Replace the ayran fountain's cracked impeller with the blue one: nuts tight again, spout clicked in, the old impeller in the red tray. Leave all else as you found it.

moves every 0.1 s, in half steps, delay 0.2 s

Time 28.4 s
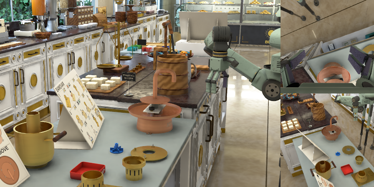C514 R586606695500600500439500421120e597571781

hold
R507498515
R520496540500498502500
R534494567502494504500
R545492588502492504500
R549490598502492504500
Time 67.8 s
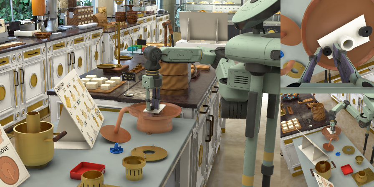C514 R514631718500600500586500551034e599581747

R498500502500614500500e500500500
R500500500500600500500e500496498
R500500500500578500466
R502500500500544500500
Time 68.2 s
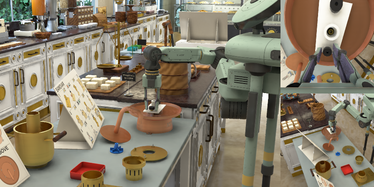C514 R514631718500600500594500467034e599580747

R502500500500504500500
R500500500500450500500
R500498500500406500500e486548519
R500498498500386500500
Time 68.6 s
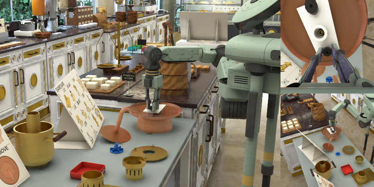C514 R514631718500600500590500456026e599579747

R500496498500382500500
R500496498500384500500e492516505
R502496498500384500500e496508502
R502494498500380500500e500498500
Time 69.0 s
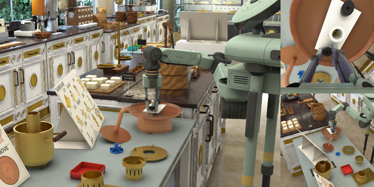C514 R514631718500600500595500530025e597588750

R502494498500382500500e500494498
R502494498500384500500e500496498
R504492498500382500500e502494498
R504492500500384500500e500498500
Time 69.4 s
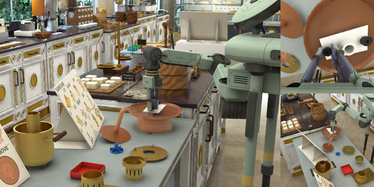C514 R514631718500600500525500597025e596589750

R504492500500380500500e502488496
R504492500500380500500e498502500
R504492500502384500500e500500500
R504492502502384500500e502498500
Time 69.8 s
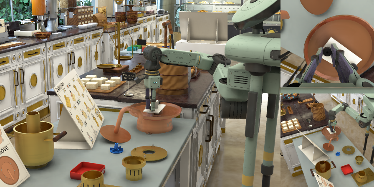C514 R514631718500600500449500586025e596589750

R504492502500384500500e502494498
R504492502502384500500e504490498
R502492502502384500500e502492498
R502492504500382500500e504492498
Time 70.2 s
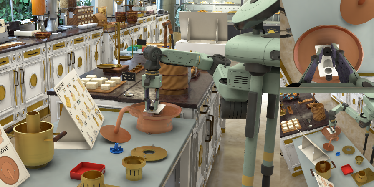C514 R514631718500600499401500514025e597589750

R502492504500384500500e500500500
R502492504502386502500e502498500
R500492504500388502500e500502500
R500492502500402502500e500502500
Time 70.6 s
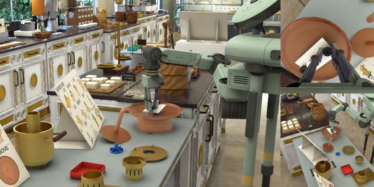C514 R514631718500600499428500431025e596589750

R500494502500422502500e502490496
R500500502500456500500
R500500502500484500500
hold
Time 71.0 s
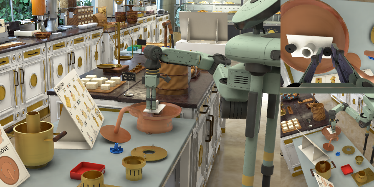C514 R514630718500600500486499401025e597588750

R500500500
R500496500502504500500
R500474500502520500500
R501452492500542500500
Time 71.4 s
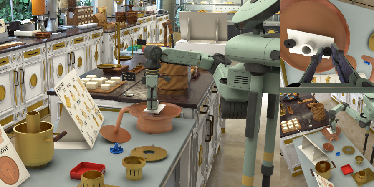C514 R514630718500600500488500401025e597588750

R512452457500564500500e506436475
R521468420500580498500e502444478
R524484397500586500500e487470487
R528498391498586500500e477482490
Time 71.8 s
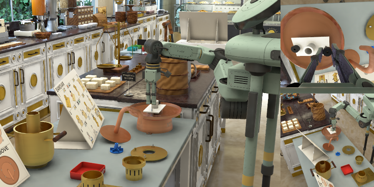C514 R517620709500600501446501416026e597577745

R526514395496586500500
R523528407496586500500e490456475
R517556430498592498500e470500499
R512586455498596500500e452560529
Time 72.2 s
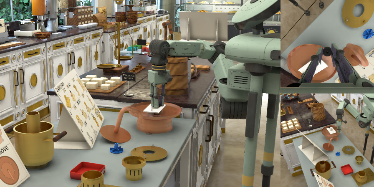C514 R522622689500600501409500459025e594569741

R506604477498590500500e450598543
R503606492498582500500e467584531
R500592496500568502500e487538513
R500566498500548502500
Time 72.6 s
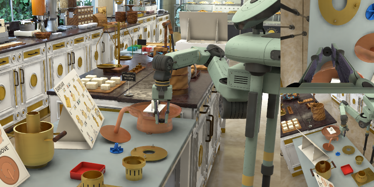C514 R524641681501600500404501527025e584584747

R500548500500528502500
R500534500500512502500
R500520500
hold
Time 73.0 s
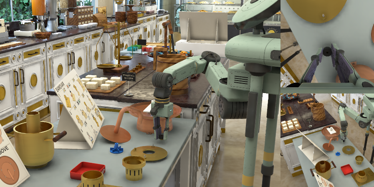C514 R524655680500600500417500555025e583586748

hold
R500500500500500498511
hold
R500500500500500500500
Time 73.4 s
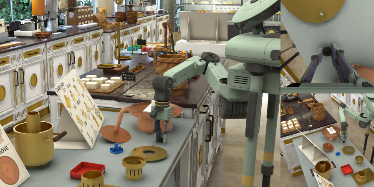C514 R524657680500600500417500556025e583586748

hold
hold
hold
hold
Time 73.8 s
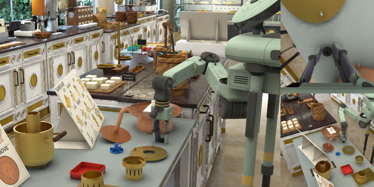C514 R524657680500600500417500556036e583586748

hold
R500470500500526500500e508486497
R500436500500556500500e510486497
R500408500500582500500e506490497
R498388502500602500500e509476493
R499390512500610500500e517464488
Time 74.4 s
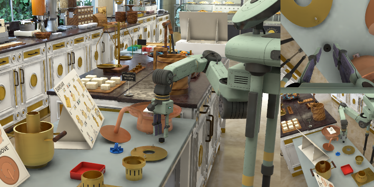C514 R524644680500600500444500583036e585584747

R500404524500610498500e529458485
R499426548500612498500e538478494
R499450574500612498500e552488497
R497474601500614500500e572482493
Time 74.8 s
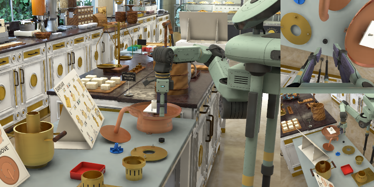C514 R524623686500600500524500597036e591577745

R497492617500612500500e566500500
R498500623500612500500e556508501
R496502623500612500497e549492491
R498500623502610500497e534502497
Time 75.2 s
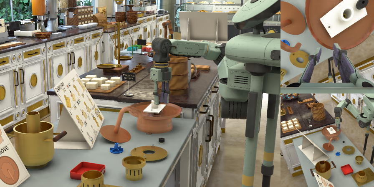C514 R523620711500600499590501544036e605577745

R498500623502610500500e522502498
R497510619502610500500e516496495
R499518599502602500500e506510503
R499534558502580500500e503518508
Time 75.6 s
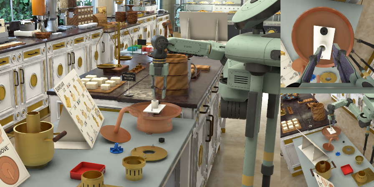C514 R523621737500600499592500461033e611576744

R498550522502556500500
R498546502502530500500
R500534498502512500500
R500520498
